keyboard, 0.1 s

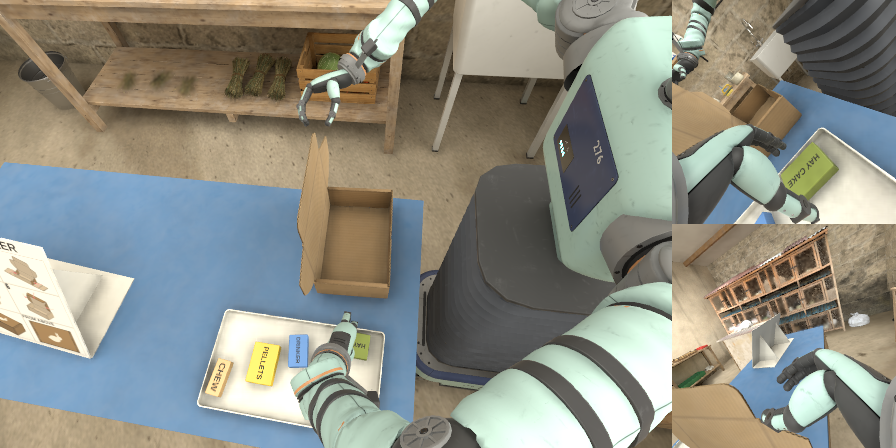R -76 549 554, -18 41 -89, -98 3 21, 35, tips 12 15 105, 18 63 105, 3 63 106. L -27 751 141, 0 100 0, -20 0 -98, 74, tips 13 4 105, 18 -83 106, 3 -83 105. Base. Camera 1616, -6 87 49, 100 7 0

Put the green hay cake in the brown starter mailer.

L> f9 w1 x5
